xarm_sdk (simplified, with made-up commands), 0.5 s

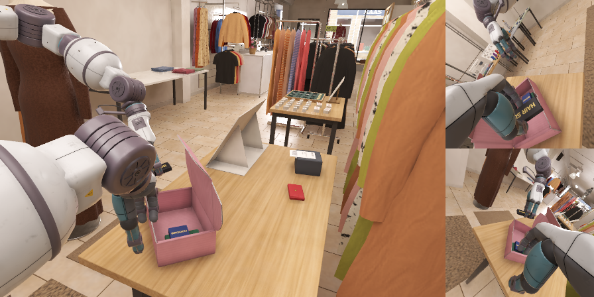R 637 -273 207, 8 0 -100, 34 94 3, 66, tips 22 15 153, 30 101 155, 6 101 154. L 712 30 187, 24 0 -97, -3 100 -1, 35, tips 22 -30 153, 29 -85 155, 7 -85 154. Base. Camera 586 -757 581, 39 84 -38, 91 -41 4
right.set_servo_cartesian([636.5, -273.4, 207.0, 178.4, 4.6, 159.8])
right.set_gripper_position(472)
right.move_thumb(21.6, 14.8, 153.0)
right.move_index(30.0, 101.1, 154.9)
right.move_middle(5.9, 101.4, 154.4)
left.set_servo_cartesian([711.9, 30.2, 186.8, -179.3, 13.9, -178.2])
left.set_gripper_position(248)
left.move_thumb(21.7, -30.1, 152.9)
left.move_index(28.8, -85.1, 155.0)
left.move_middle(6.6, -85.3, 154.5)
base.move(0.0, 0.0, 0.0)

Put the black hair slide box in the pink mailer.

right.set_servo_cartesian([637.0, -273.2, 207.2, 178.3, 4.6, 159.8])
right.move_thumb(21.7, 14.8, 153.0)
right.move_index(30.0, 101.0, 154.8)
right.move_middle(6.0, 101.5, 154.4)
left.set_servo_cartesian([753.4, -24.6, 128.0, -179.9, 16.9, -183.1])
left.set_gripper_position(140)
left.move_thumb(22.7, -42.2, 150.2)
left.move_index(29.3, -76.0, 152.7)
left.move_middle(6.8, -82.1, 153.4)
base.move(0.0, 0.1, 0.0)
